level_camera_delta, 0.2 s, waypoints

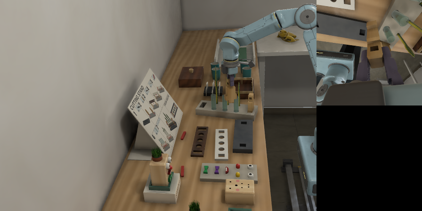R 262 736 1574, 0 100 0, -20 0 98, 21. Camera 959, -5 46 89, 99 11 0

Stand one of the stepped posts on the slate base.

R530520474500519500490
